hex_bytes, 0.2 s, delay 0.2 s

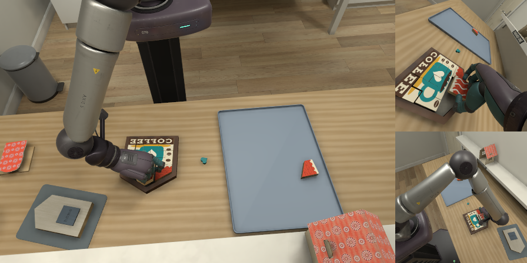R -181 709 337, 0 100 4, 100 0 -2, 27, tips 16 19 107, 16 75 108, 6 45 63, -10 43 56, -22 42 51. Base. Camera 750, -3 83 55, 100 4 0

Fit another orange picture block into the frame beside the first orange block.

80E7F582681085881FE19800800800800800800800800800800800800800800800800800800
